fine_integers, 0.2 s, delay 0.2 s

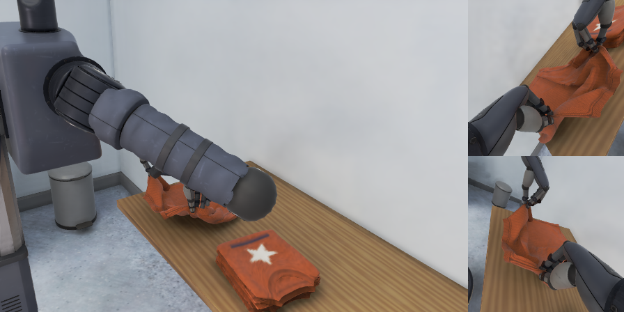R 379 -84 116, 6 7 -100, 61 79 9, 0, tips 14 39 125, 22 51 126, 4 51 126, -13 47 121, -28 49 109. L 371 145 127, 8 -4 -100, -90 42 -9, 0, tips 15 -38 126, 21 -51 126, 4 -47 125, -13 -47 121, -28 -49 109. Base. Camera -174 -947 769, 57 70 -43, 79 -60 6
37852,-8401,11565,10023,29405,1255,0,1442,3924,12473,2166,5148,12598,407,5078,12554,-1293,4734,12126,-2768,4872,10935,37121,14500,12724,-16666,25993,-1162,0,1527,-3805,12573,2127,-5066,12575,376,-4680,12497,-1288,-4703,12123,-2797,-4920,10934,0,0,0

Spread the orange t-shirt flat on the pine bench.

38957,-10289,15171,12525,27941,2233,32,1975,7351,10713,1875,3023,11563,468,4186,12074,-1288,4757,12117,-2753,4949,10925,38769,14666,15434,-16910,25276,-2007,0,1884,-7552,10689,1880,-2958,11601,457,-3886,11974,-1284,-4685,12114,-2783,-4969,10930,-19,0,0
